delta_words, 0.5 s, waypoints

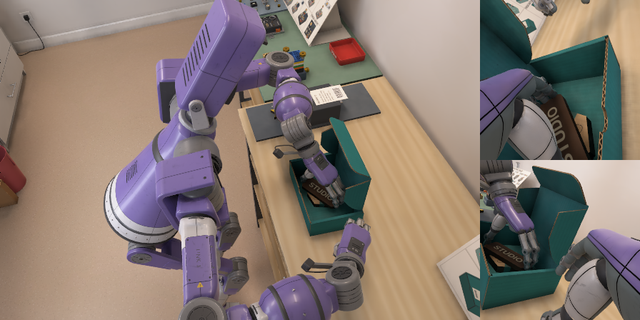R 172 928 481, -2 89 45, 53 -37 76, 52, tips 15 13 125, 21 80 125, 4 80 125, -12 81 122. L 143 1002 679, 2 100 -2, -69 3 72, 96, tips 15 18 120, 21 -112 120, 4 -112 123, -12 -109 121. Base. Camera 1898, -8 77 63, 100 10 0

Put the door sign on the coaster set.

R right 0 close 1t500501500i500499500m500500500r500500500 L down 3 tipaway 0t500502498i500498499m500498499r500499499 B500500500
